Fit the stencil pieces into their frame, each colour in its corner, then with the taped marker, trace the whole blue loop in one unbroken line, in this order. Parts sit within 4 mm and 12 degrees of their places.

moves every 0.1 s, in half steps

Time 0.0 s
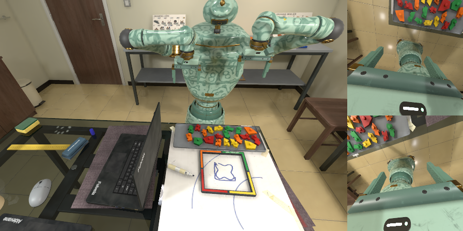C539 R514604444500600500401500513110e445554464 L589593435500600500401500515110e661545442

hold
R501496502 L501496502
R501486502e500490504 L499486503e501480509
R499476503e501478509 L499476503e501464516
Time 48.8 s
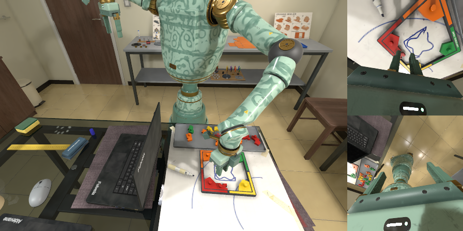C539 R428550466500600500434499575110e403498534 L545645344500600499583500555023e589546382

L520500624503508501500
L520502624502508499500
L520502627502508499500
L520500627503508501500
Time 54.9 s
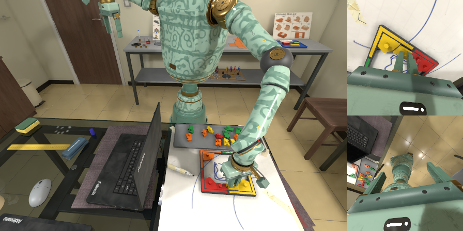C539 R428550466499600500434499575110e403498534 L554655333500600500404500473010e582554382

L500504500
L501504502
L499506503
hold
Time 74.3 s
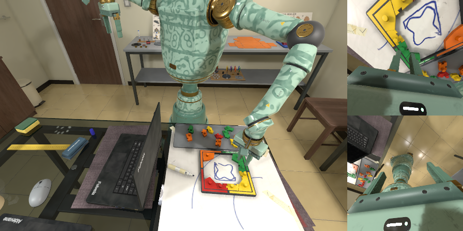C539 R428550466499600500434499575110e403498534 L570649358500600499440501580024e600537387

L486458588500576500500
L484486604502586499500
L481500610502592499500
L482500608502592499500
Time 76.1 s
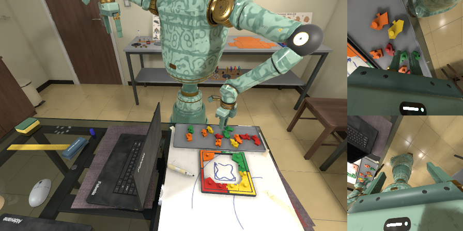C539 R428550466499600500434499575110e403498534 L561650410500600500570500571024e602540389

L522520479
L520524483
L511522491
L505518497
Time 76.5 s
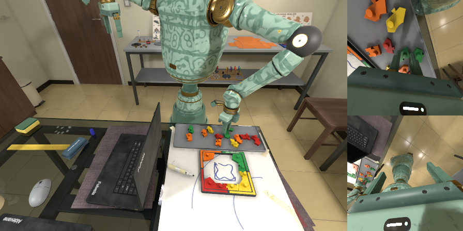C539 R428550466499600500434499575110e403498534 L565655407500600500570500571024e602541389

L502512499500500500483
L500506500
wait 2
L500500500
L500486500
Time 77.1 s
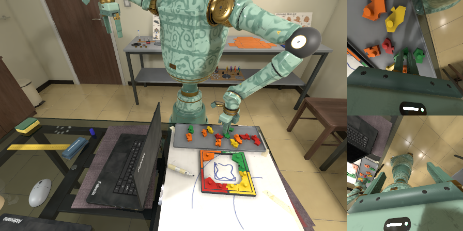C539 R428550466499600500434499575110e403498534 L565656407500600500570500571010e602542389

L501466497500504500500
L498444485500522500500
L497436469500544500500
L495454449500566500500
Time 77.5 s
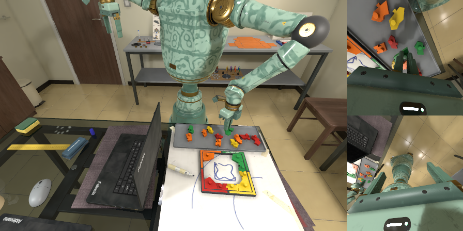C539 R428550466499600500434499575110e403498534 L565646404500600500581500558010e605533390

L494480440502580499500
L493494436500586500500
L493498439500586500500
L493498439498586501500
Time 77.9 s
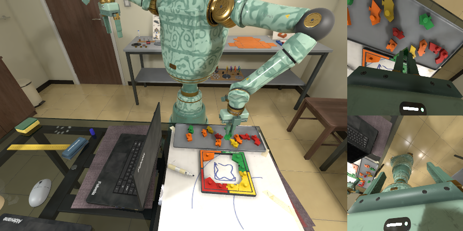C539 R428550466499600500434499575110e403498534 L563644391500600500600500501010e605530390

L494498440498584501500
L494498440500586500500
L493504439499586498500
L493522439497582499500
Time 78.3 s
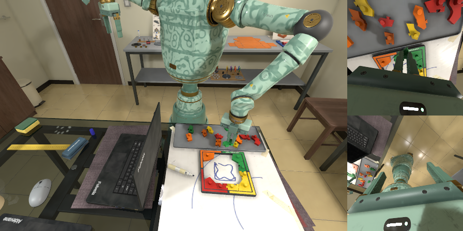C539 R428550466499600500434499575110e403498534 L562644378500600500581500442010e604531389

L494538445500572500500
L498542466500544500500
L500536488
L502522499
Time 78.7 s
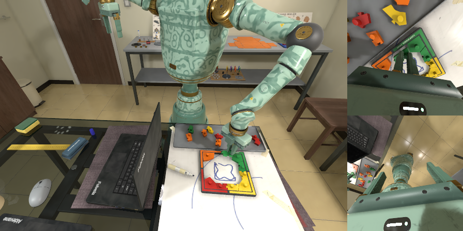C539 R428550466499600500434499575110e403498534 L561652370500600500558500418010e600539387

L501510502
hold
L500500500
L500500500500502500500
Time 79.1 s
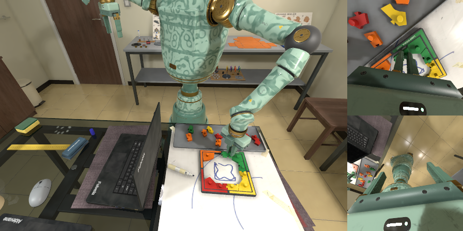C539 R428550466499600500434499575110e403498534 L561654370500600500558500418010e600540387

hold
hold
L500500500
L498504501
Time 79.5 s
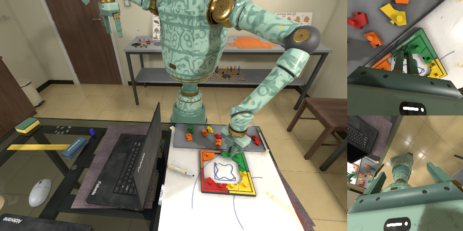C539 R428550466499600500434499575110e403498534 L561654370500600500557500418010e600540387

L498508501
L501510502
L504508502
L504508502500498500500
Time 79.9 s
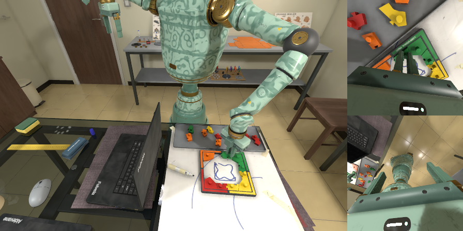C539 R428550466499600500434499575110e403498534 L562656370500600500557500418010e599542387

L504506502
L503506501
L503504501
L501504502
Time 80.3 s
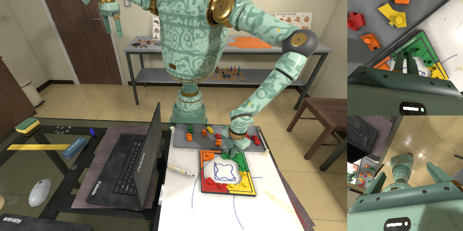C539 R428550466499600500434499575110e403498534 L562658370500600500558500418010e599543387

hold
hold
L500502500500500500510
L500502500500500500508
hold
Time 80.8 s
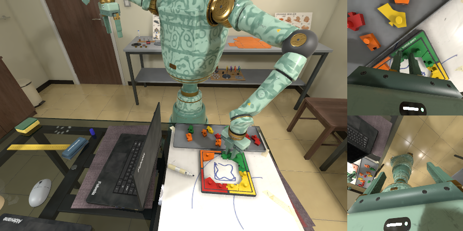C539 R428550466499600500434499575110e403498534 L562658370500600500558500418018e599543387

hold
L501488502
L501472502
L499454517500512500505
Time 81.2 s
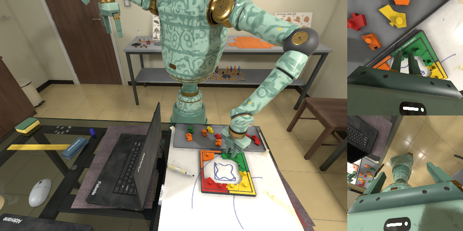C539 R428550466499600500434499575110e403498534 L562655370500600500558500418018e600541387

L493440546500532500500
L490448575500550500500
L487480597500558500500
L489508589502548499500
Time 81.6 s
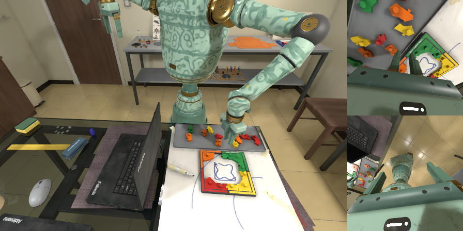C539 R428550466499600500434499575110e403498534 L560646384500600499529499404023e603533389

L493522554502524499500
L498524523500508500500
L501516509
L500506504
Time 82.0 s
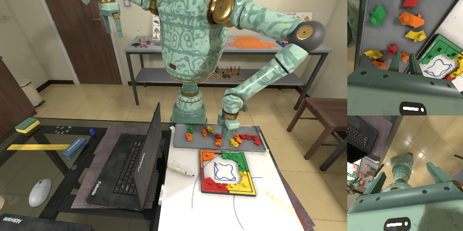C539 R428550466499600500434499575110e403498534 L559650392500600499518499402023e602538389

hold
hold
hold
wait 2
L485508498
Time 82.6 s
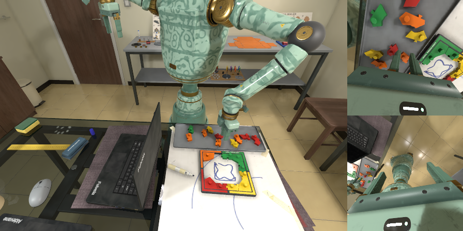C539 R428550466499600500434499575110e403498534 L559651392500600500518500402023e602538389

L471516495
L474522495
L486524497
L494520499
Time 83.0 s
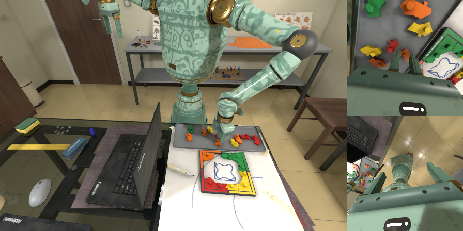C539 R428550466499600500434499575110e403498534 L554655391500600500518500402023e599544388

L498512501500500500483
hold
hold
hold
L503498501
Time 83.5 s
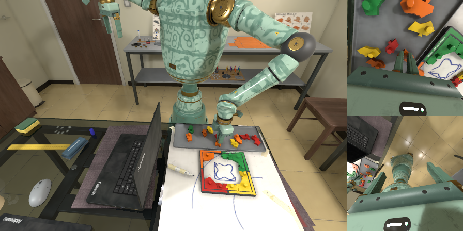C539 R428550466499600500434499575110e403498534 L554657391500600500518500402011e599545388

L503482501
L500464500500496500500
L496450493500478500500
L493446485500456500500
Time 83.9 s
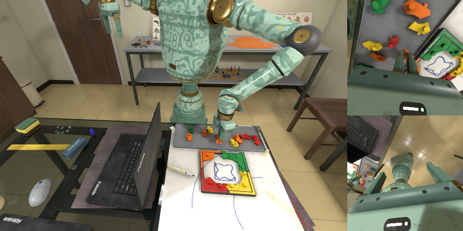C539 R428550466499600500434499575110e403498534 L554649390500600499529499404011e601540388

L492458476500432500500
L491476470501418502500
L487488468501414502500
L487494468500412500500
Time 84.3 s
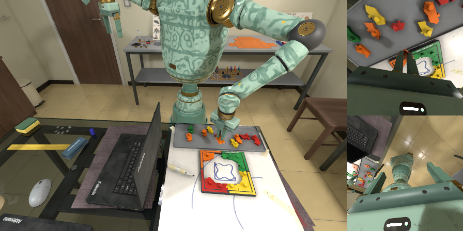C539 R428550466499600500434499575110e403498534 L551644384500600500578500437011e602536388

L488498470500412500500
L490500469500412500500
L489502467500410500500
L487508468500412500500
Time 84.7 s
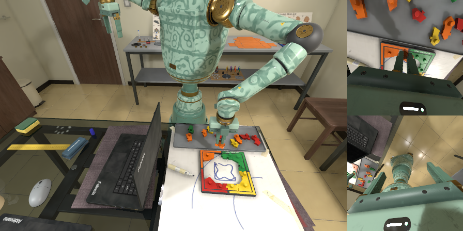C539 R428550466499600500434499575110e403498534 L549644377500600500600500498011e600538387

L488522470498414501500
L490532473498424501500
L495538484500454500500
L499534494500484500500
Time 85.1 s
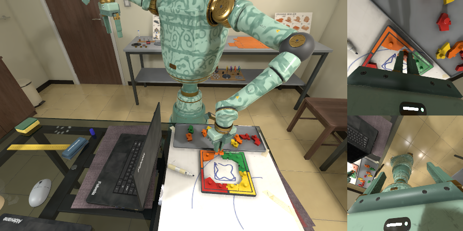C539 R428550466499600500434499575110e403498534 L547651372500600500591500542011e597545386

L499522498
L500510500
L501504502
hold
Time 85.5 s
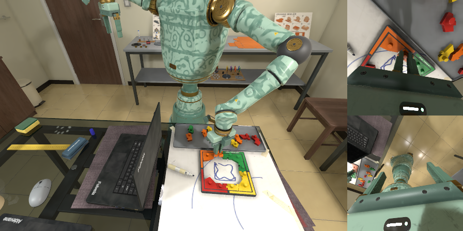C539 R428550466499600500434499575110e403498534 L547654372500600500591500542011e596547386

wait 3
L500500500500498500500
L500504500
L500504500
L500504500
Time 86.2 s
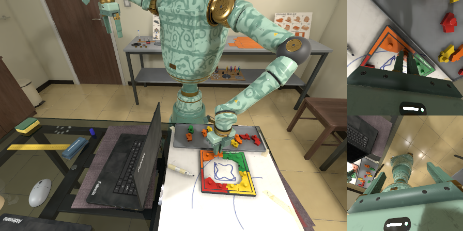C539 R428550466499600500434499575110e403498534 L547655372500600500591500542011e596548386

L500504500
L500506500
hold
hold
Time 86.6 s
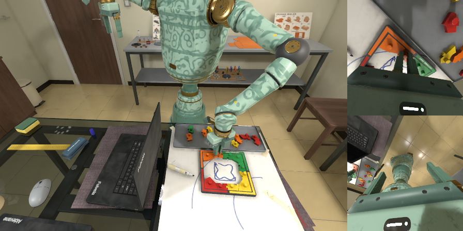C539 R428550466499600500434499575110e403498534 L547656372500600500591500542011e595549386

hold
L501502502
L501506502500502500500
L501508502
L501506502e492500495
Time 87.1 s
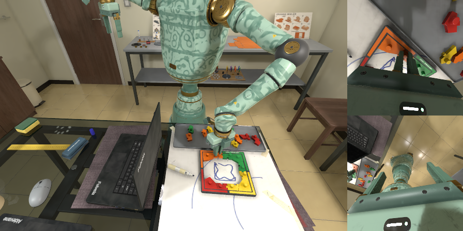C539 R428550466499600500434499575110e403498534 L547657372500600500591500542011e595549387

L501506502
L500504500
hold
hold
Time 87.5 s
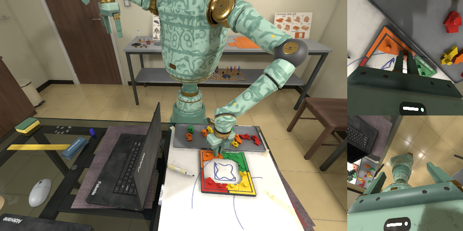C539 R428550466499600500434499575110e403498534 L547658372500600500591500542011e594549386

L498500501500500500510
L498500501500500500508
hold
hold
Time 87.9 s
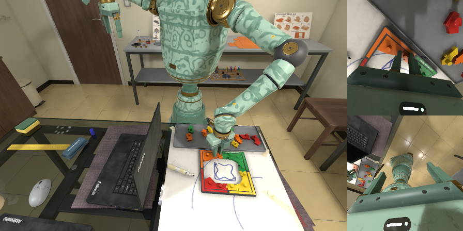C539 R428550466499600500434499575110e403498534 L547658372500600500591500542019e594550386

L501488502
L501470502
L492452510500520500505
L479442527500554500500
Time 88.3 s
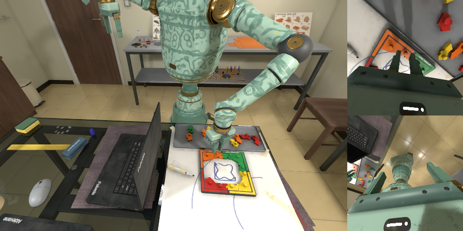C539 R428550466499600500434499575110e403498534 L546651374500600500595500531024e596546386

L468452543500582500500
L460474553500592500500
L458492554500594500500
L458498554500594500500
